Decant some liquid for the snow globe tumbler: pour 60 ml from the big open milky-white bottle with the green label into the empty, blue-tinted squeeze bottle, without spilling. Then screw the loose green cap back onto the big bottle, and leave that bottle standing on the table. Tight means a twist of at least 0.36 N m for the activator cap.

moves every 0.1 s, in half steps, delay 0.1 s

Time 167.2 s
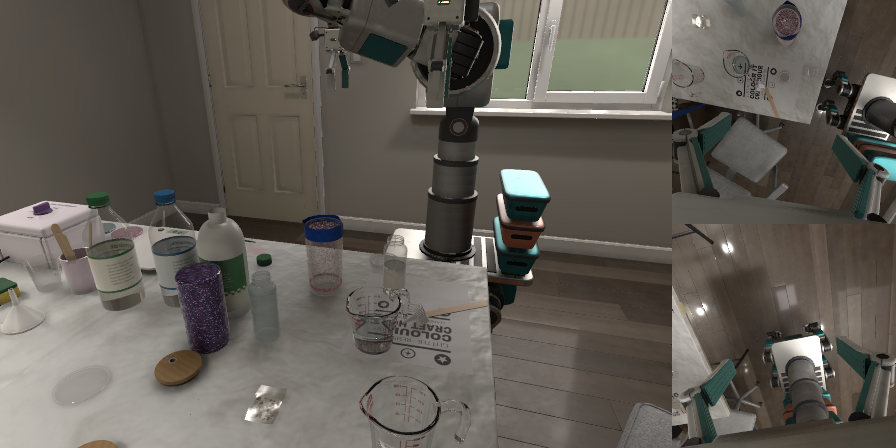C525 R500535592500600500529500596144e532471670 L543528428500600500529500596144e484475487

hold
L496504499501500502500
L490510495500500508500
L476522491501500516500
L463538482501502529496
L442556476500502542500
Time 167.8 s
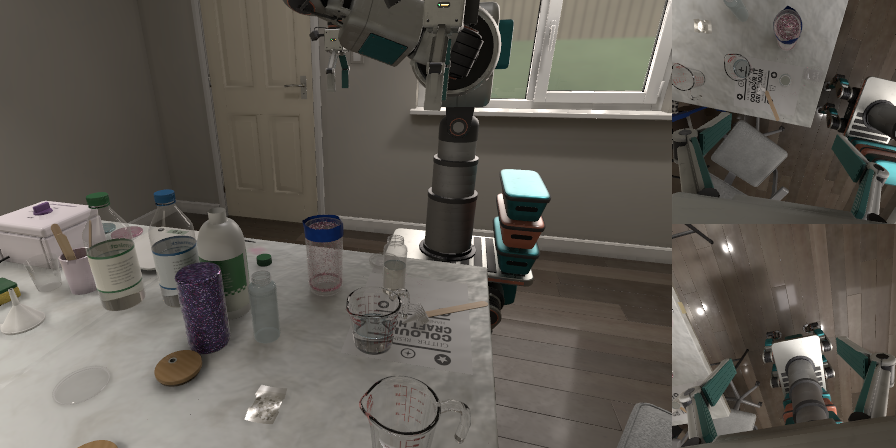C525 R500535592500600500529500596144e532471670 L541531427494600501529501596141e485474485

L423572467500500556500
L405584462502498562500
L394590461502494566494
L386590462503490566500
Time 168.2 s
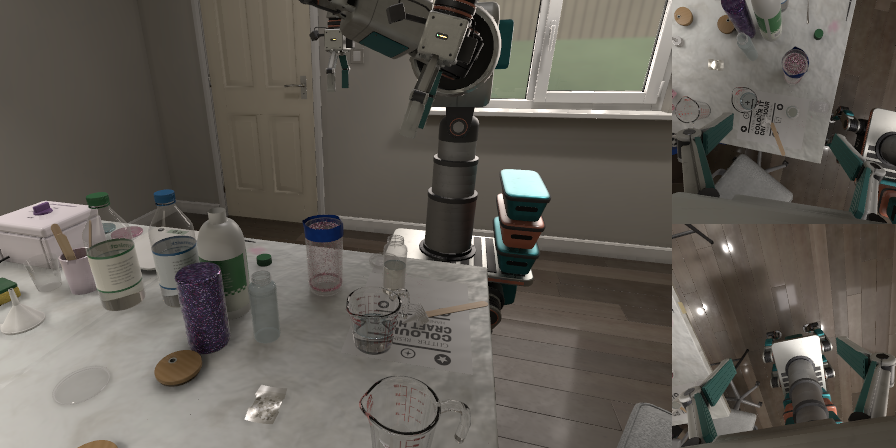C525 R500535592500600500529500596144e532471670 L525545420459591502527510596134e489471474

L381588465504484561497
L376584469507478556500
L373582474509472550495
L369576482510464541500
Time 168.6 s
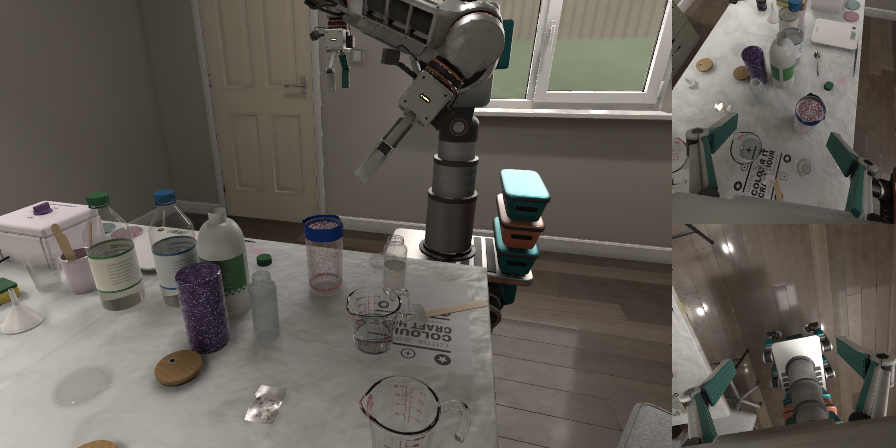C525 R500535592500600500529500596144e532471670 L504560415430571499512513598126e491477464

L365570491512458532495
L365562504515450523500e427608618
L365558518517442516500e431604670
L374550532515438508494e447576704
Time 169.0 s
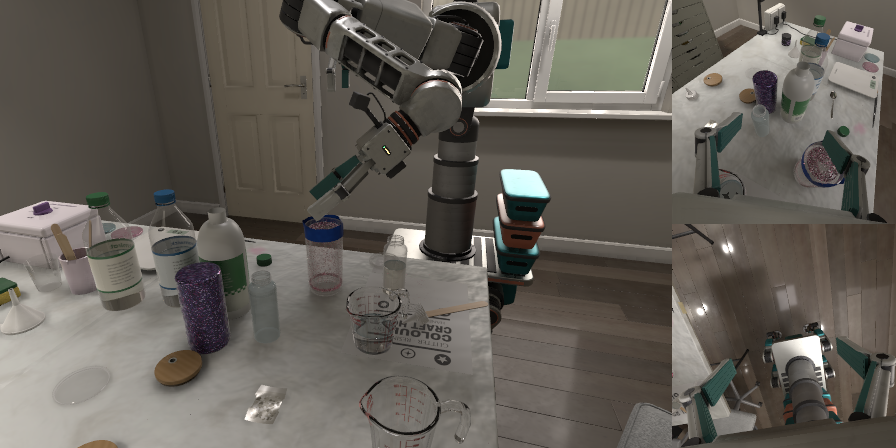C525 R500535592500600500529500596144e532472670 L480572414422560484483504598121e481493479

L384542546512436505500e472540722
L401532551507438502497e497520723
L420524554501444504500
L442518549495454504500
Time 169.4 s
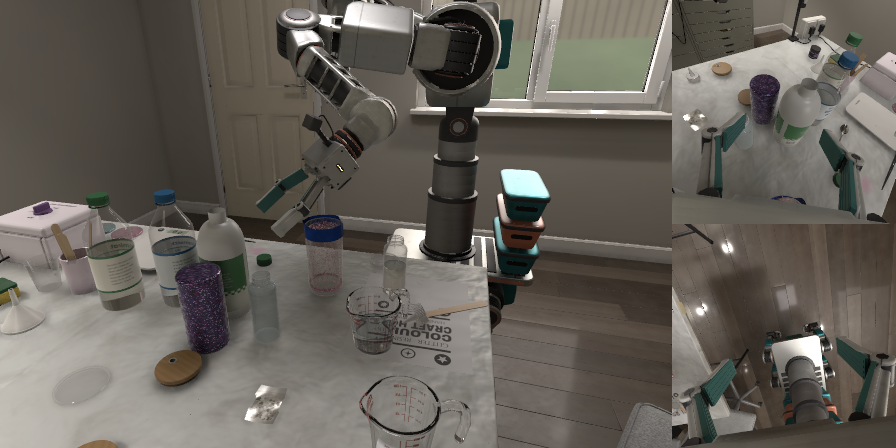C525 R500535592500600500529500596144e532471670 L464578421429560464453498588112e478498515

L464514540492468502500
L479508527494480502500
L490504514
hold
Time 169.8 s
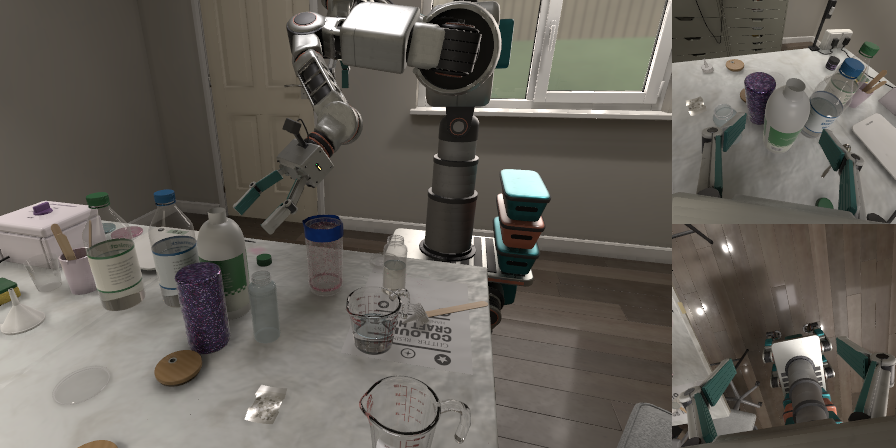C525 R500535592500600500529500596144e532471670 L457580427436558449438500578112e481498530

hold
hold
hold
L500500500
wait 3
L495506497500500500497
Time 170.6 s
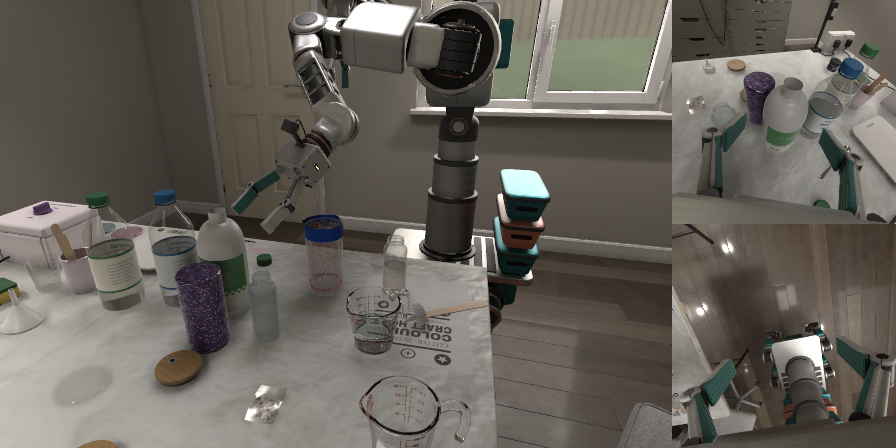C525 R500535592500600500529500596144e532471670 L457580428436557449437500578112e481498531

L489514491500500500495
L475528480
L466540471500498500497
L455550463e491562478
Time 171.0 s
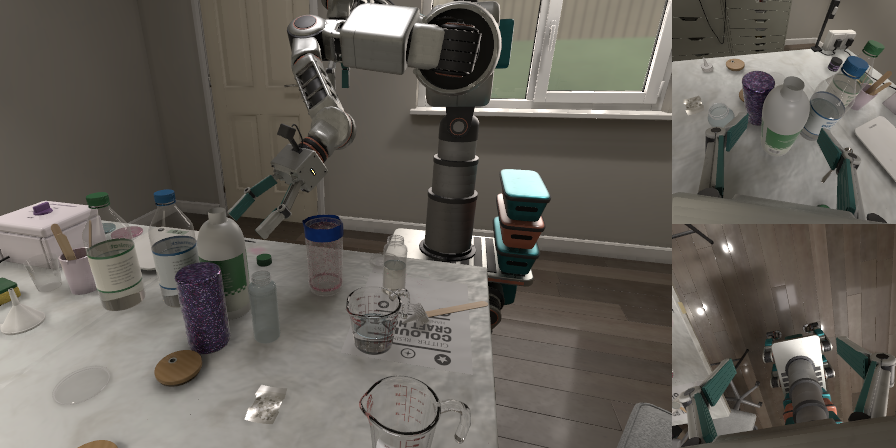C525 R500535592500600500529500596144e532471670 L454584425436557449437500578104e480501528

L450556461500500500497e492572480
L450558461
L453552464498500501500
L464540471
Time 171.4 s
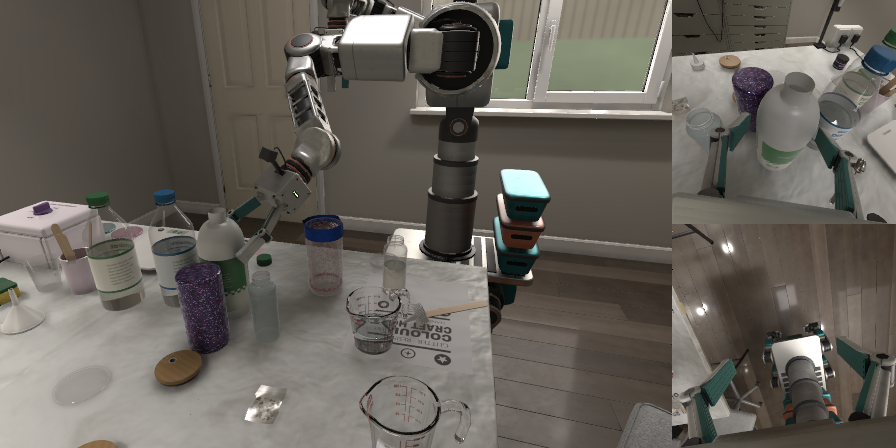C525 R500535592500600500529500596144e532471670 L445594418436557449437500578101e479512523

L478526482
L489512491
hold
hold
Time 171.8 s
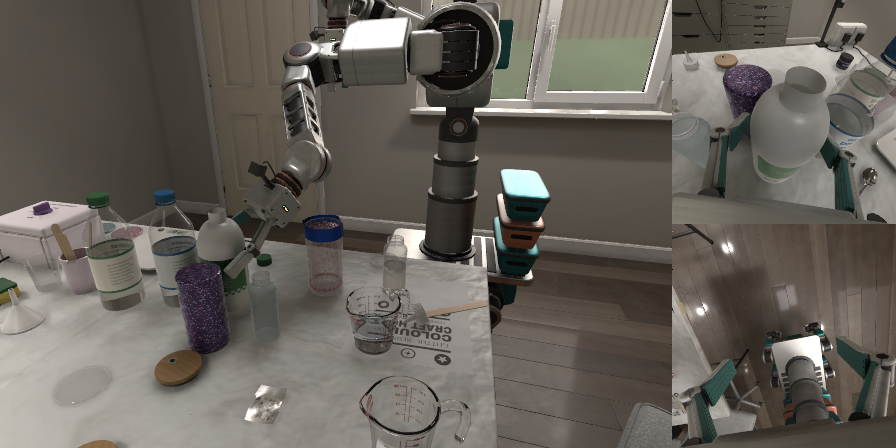C525 R500535592500600500529500596144e532471670 L442597416436557448437500578101e479515521

L500500500500500500469
hold
hold
hold
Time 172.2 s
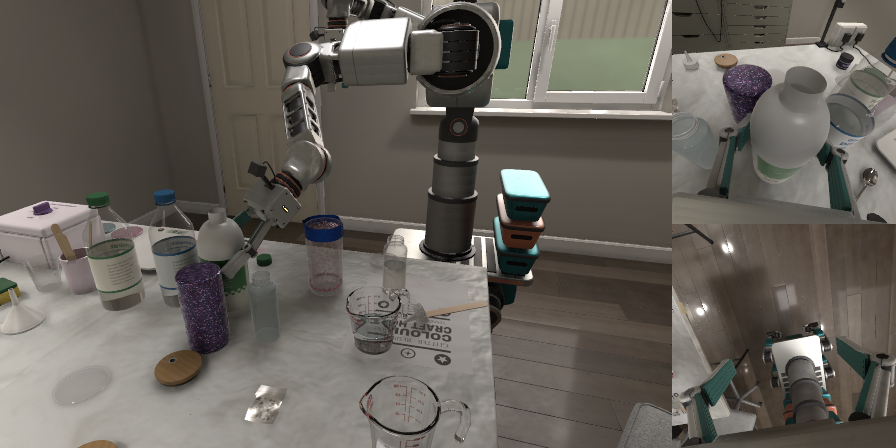C525 R500535592500600500529500596144e532471670 L442597416436557448437500578081e479515521

hold
hold
hold
hold
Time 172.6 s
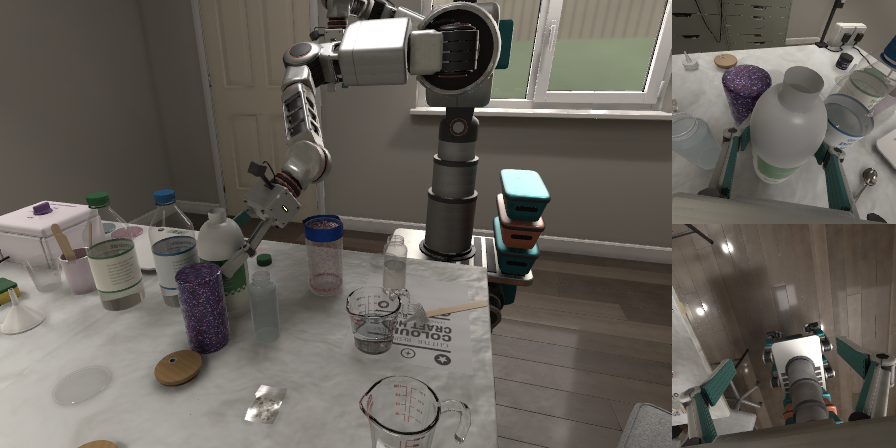C525 R500535592500600500529500596144e532471670 L442597416436557448437500578079e479515521

L502490499
L502478499
L499464498
L498456499
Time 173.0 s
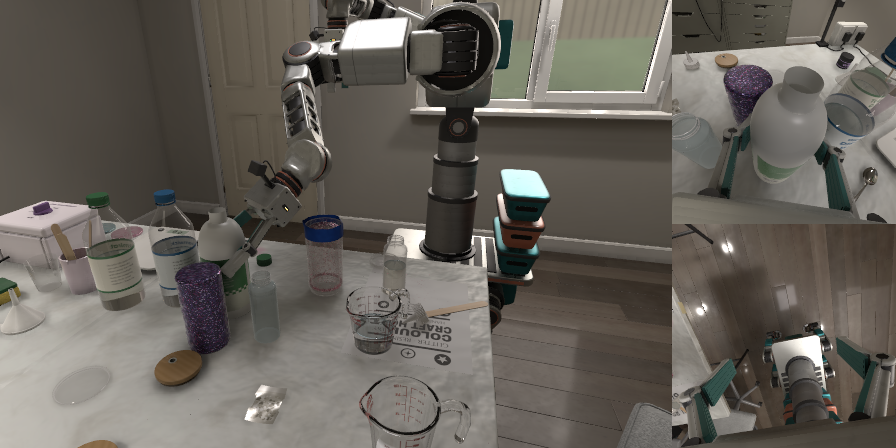C525 R499535592500600500529500596144e532471670 L442595415437557448437501578079e478513521

L501464502
hold
hold
hold
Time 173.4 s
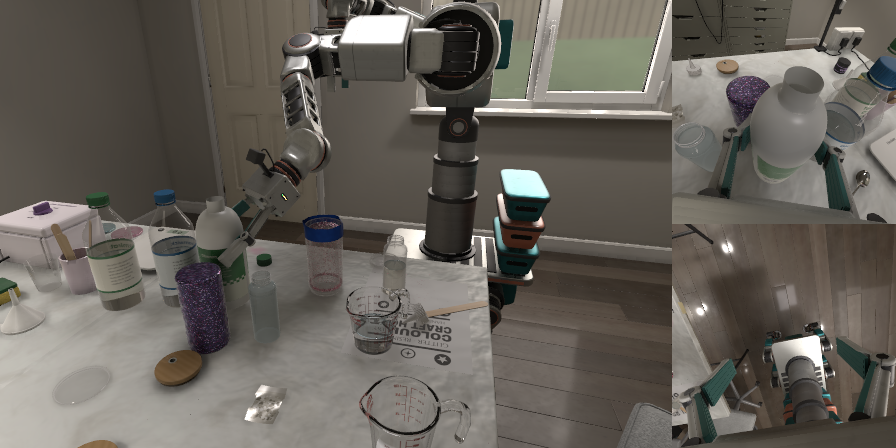C525 R500535592500600500529500596144e532471670 L442591415437557448437500578079e478510522

hold
hold
hold
hold
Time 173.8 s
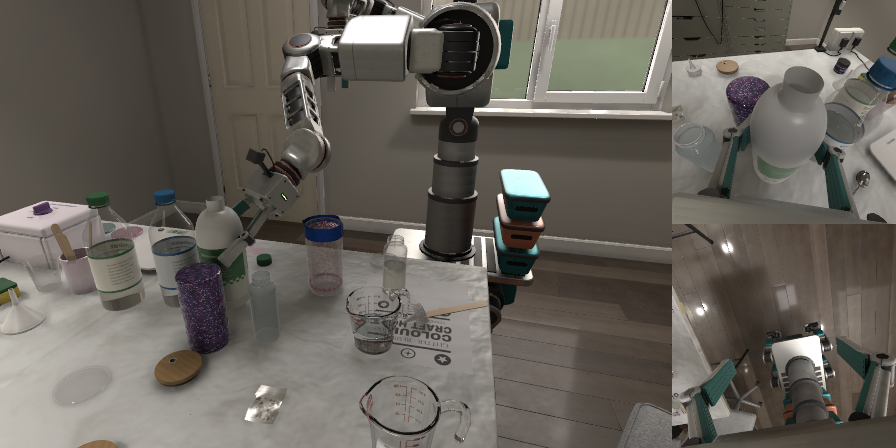C525 R500535592500600500529500596144e532471670 L442591415436557448437500578079e478510522

hold
L504488505499502498500
L507478508499504496500
L512460513498508494500
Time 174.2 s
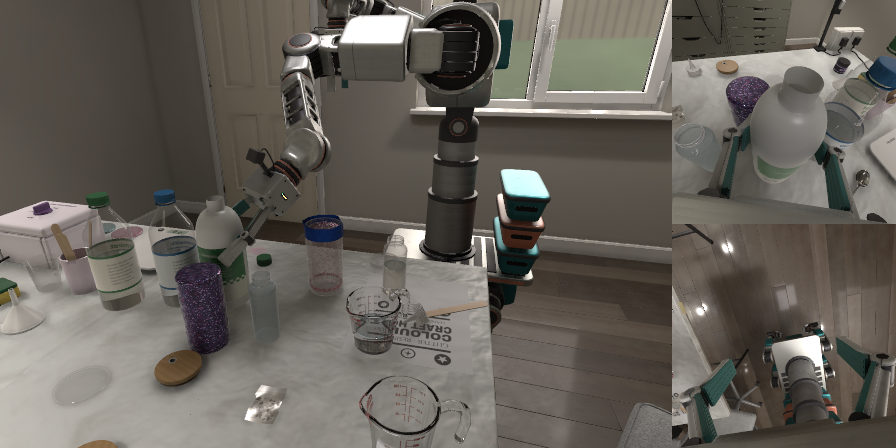C525 R500535592500600500529500596144e532471670 L442590416437558449438501578079e478509522

L520442519497510490500
L527422521494516487500e507430510
L535404519490522482500
L542394506487526479500
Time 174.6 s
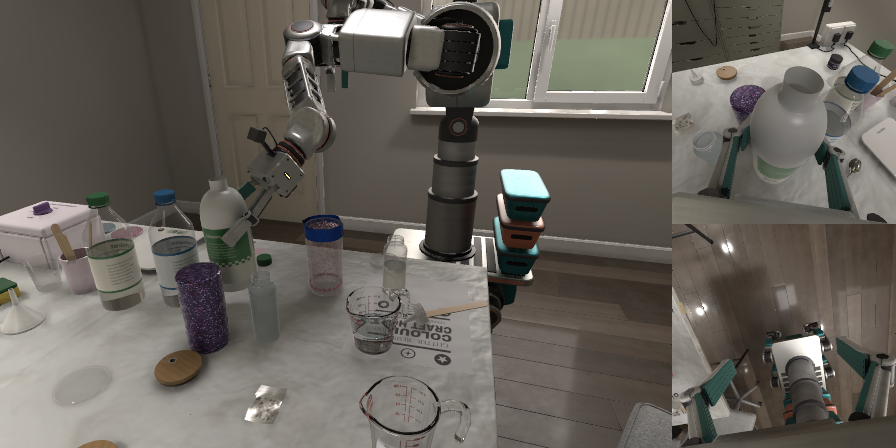C525 R499535592500600500529500596144e532471670 L446579419437561453445508583079e480498524

L546392492483530478500
L545400469479534479500e503440470
L545414449473536479500e498460446
L545438428469536482500e491484421
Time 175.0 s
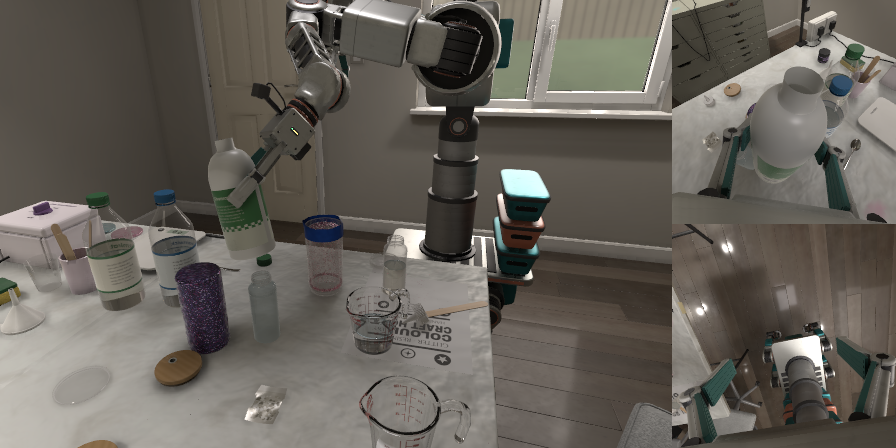C525 R500536592500600500529500596144e532471670 L454562415437565458464524590079e480487520

L539460417466536483500e488504407
L533486408464536486500e485528398
L528506406462536486500e488544393
L523526409463536488500
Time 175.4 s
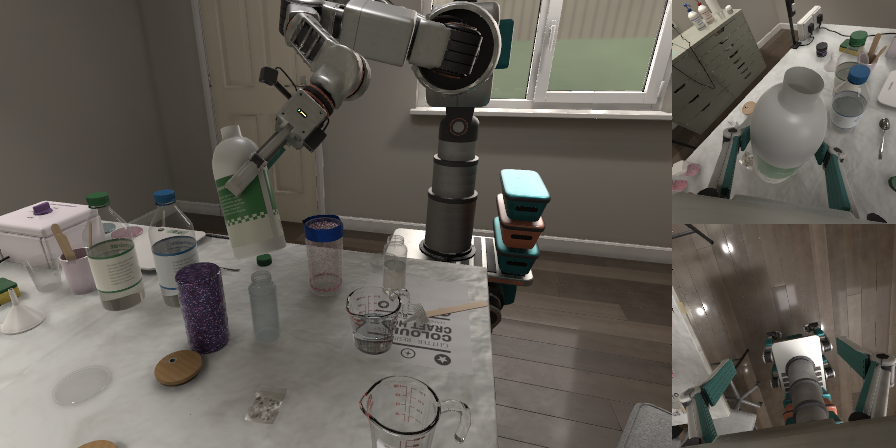C525 R500536592500600500529500596144e532471670 L460559398432562460490547588079e478490503

L519542413464536490500
L515558418464536490500
L512570423464536490500
L509582433464536490500
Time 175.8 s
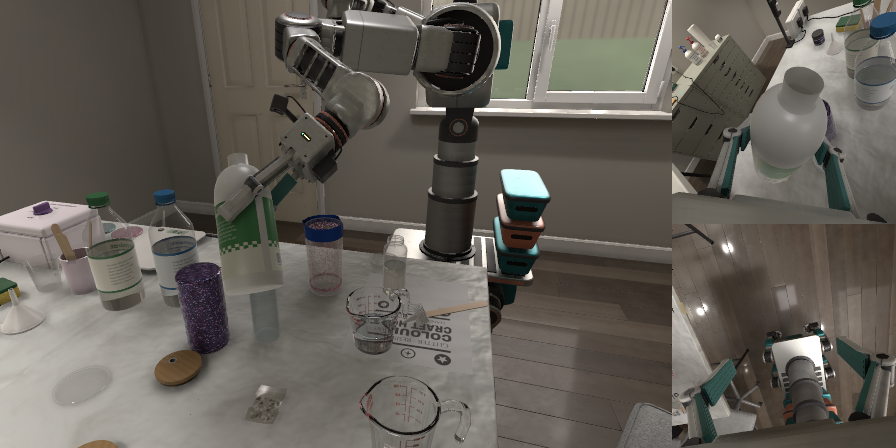C525 R500535592500600500529500596144e532472670 L462568385427558463509562578079e478504484

L507588439464536490500
L504590451465534490500
L503588461470532490500
L502578472474526491500
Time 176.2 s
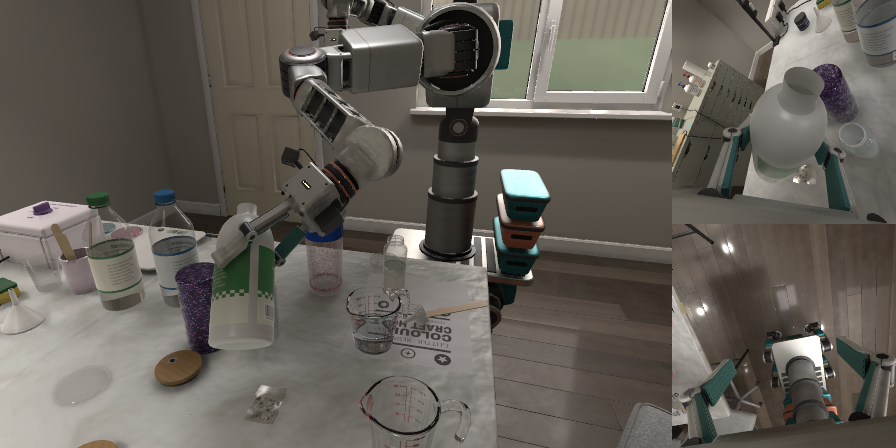C525 R500535592500600500529500596144e532472670 L462586375422554469529576558079e483521471

L502564480479522494500
L501544489484514495500
L501528496489510497500
L501512498493504498500
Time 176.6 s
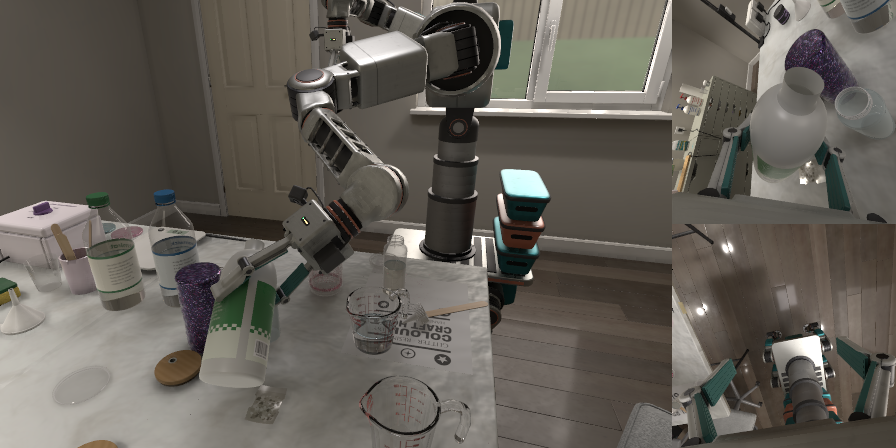C525 R500535592500600500529500596144e532472670 L462593373421554471536579549079e486530466

hold
hold
hold
hold
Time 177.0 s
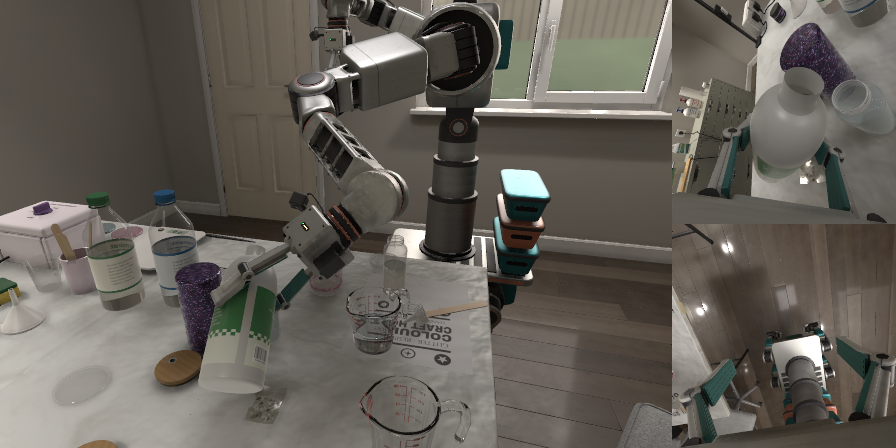C525 R500535592500600500529500596144e532472670 L462594372421554471537579548079e487530466

hold
hold
hold
L501494502496500501500
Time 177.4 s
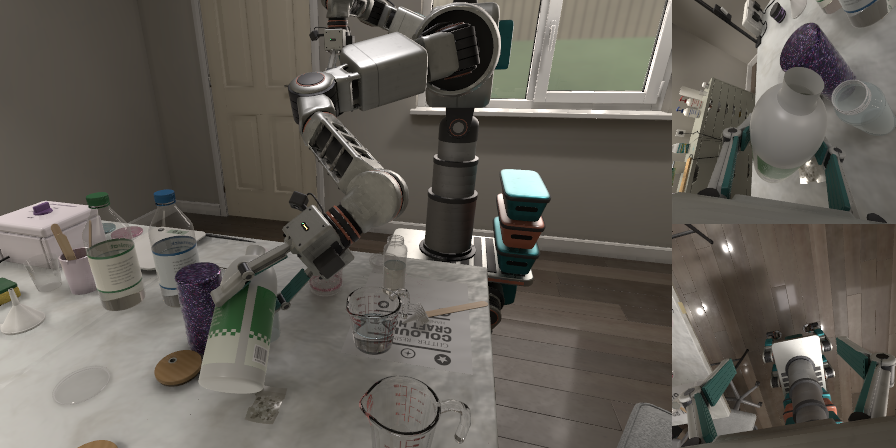C525 R500535592500600500529500596144e532472670 L462594372421554471537579548079e487530466

hold
hold
hold
L502496501496500499500
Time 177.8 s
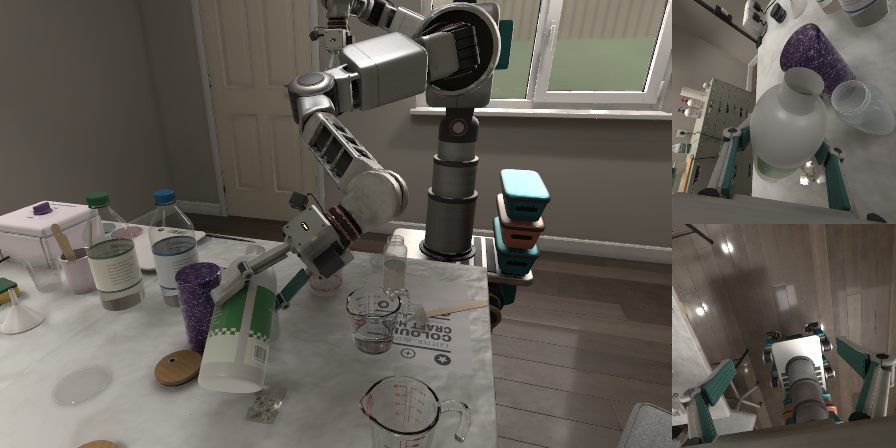C525 R500535592500600500529500596144e532472670 L462594372421554471537580548079e487530466

L502500501494500500500
L502502499492500500500
L501504498490498501500
L501502498488498502500
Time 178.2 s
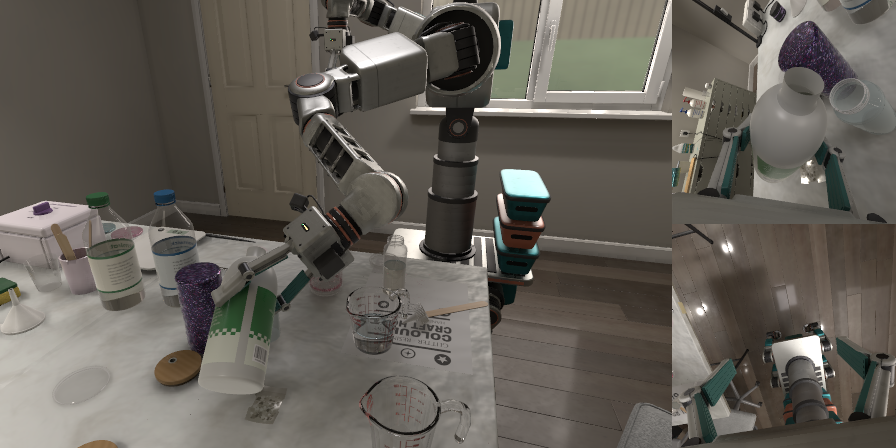C525 R500535592500600500529500596144e532472670 L462595372421553469537581545079e487531467

L501502498487498500500
L502502499485500500500
L501502498485500500500
L501500498485500500500
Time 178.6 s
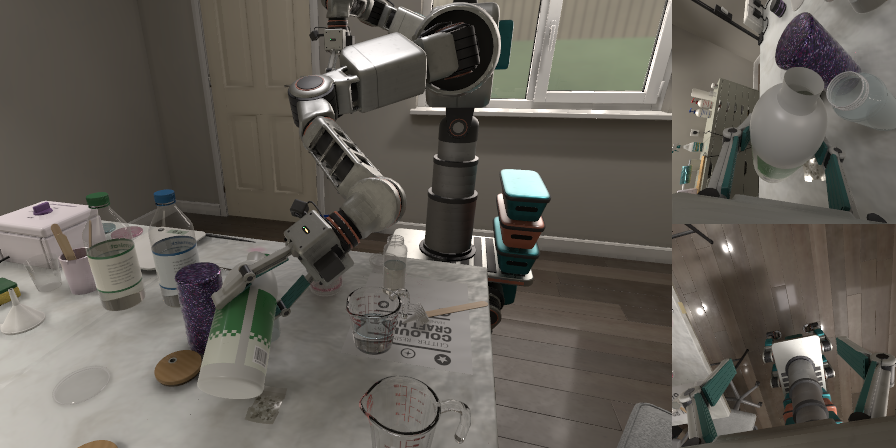C525 R500535592500600500529500596144e532472670 L462596372421550464536585539079e486533468

L501498498485500500500
L502498499487500500500
L502498499488500502500
L502496499488500502500
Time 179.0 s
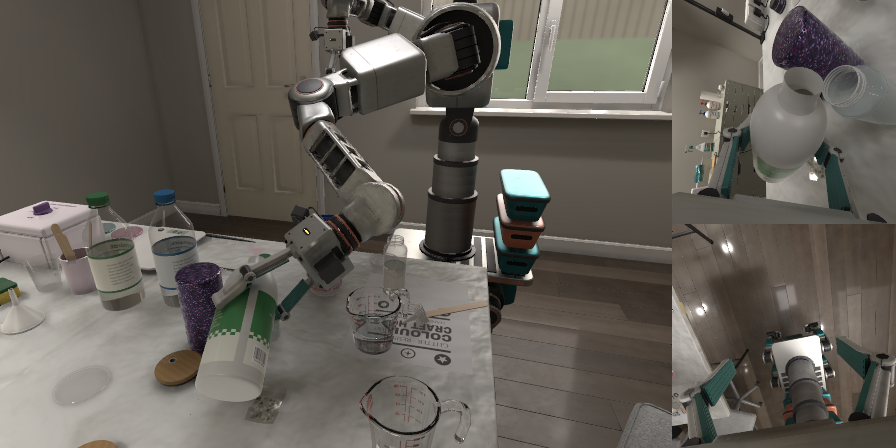C525 R500535592500600500529500596144e532472670 L462597371421548461536587534079e486534470

L502494499488500502500
L500494500490500501500
L500494500492500500500
L500494500492500500500
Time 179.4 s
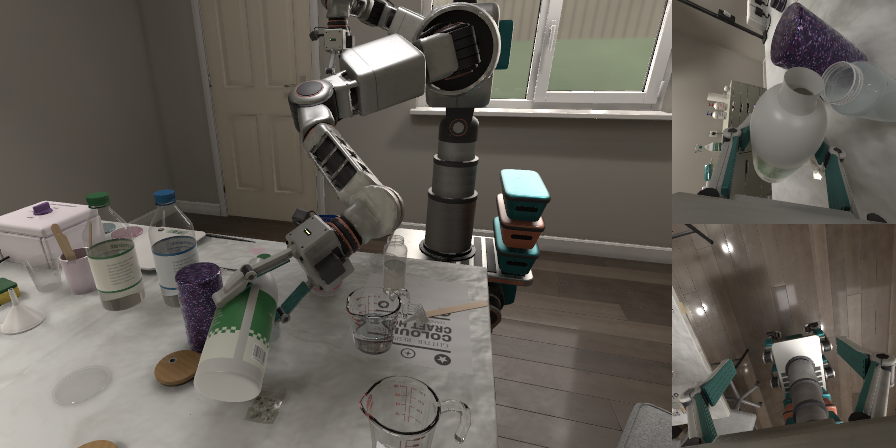C525 R500535592500600500529500596144e532472670 L462597371421545459535589529079e486535471

L502494499492500500500
L502494499492500500500
L502492499
L502492501494500500500
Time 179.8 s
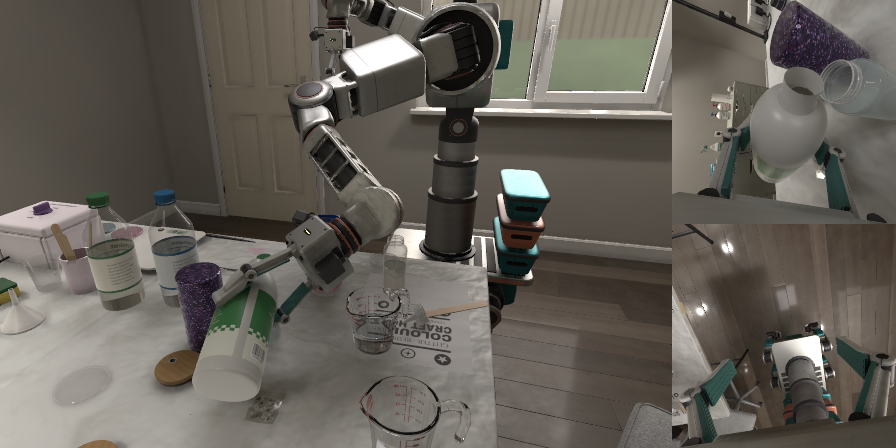C525 R500535592500600500529500596144e532472670 L462596371421544458536590526079e486536471

L502492501492500500500
hold
L500494500494500502500
L500494500494500502500
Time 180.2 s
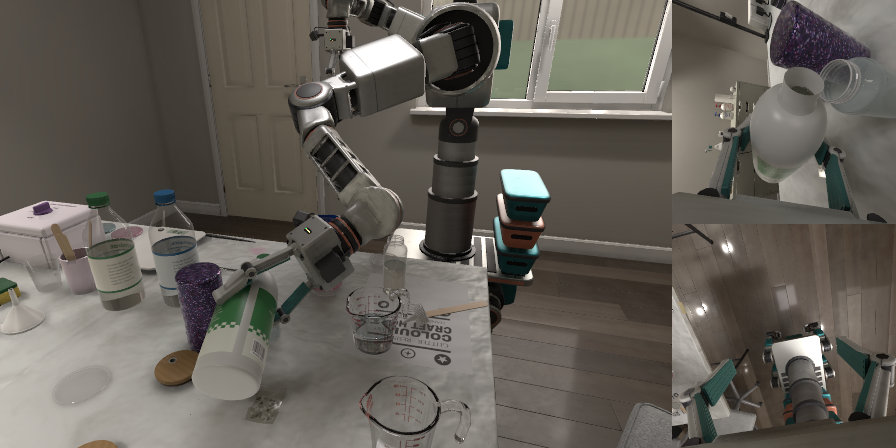C525 R500535592500600500529500596144e532472670 L462596371421543456535590524079e486536472

hold
hold
hold
hold
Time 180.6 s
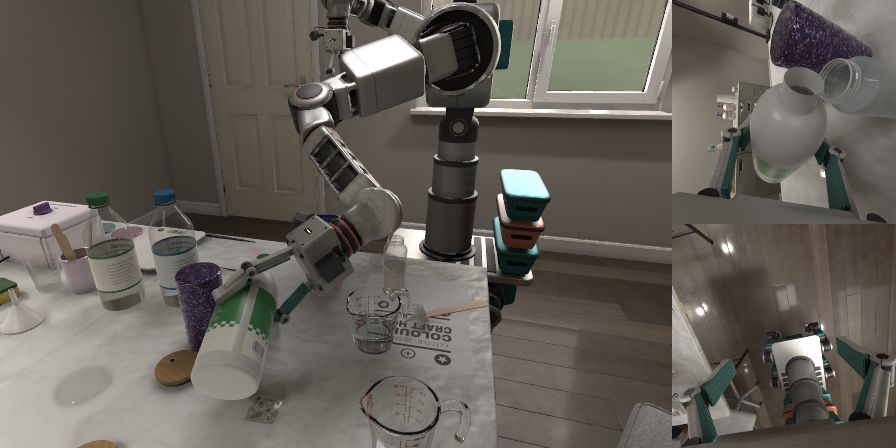C525 R500535592500600500529500596144e532472670 L462596371421542456535591523079e486536472

hold
hold
hold
hold
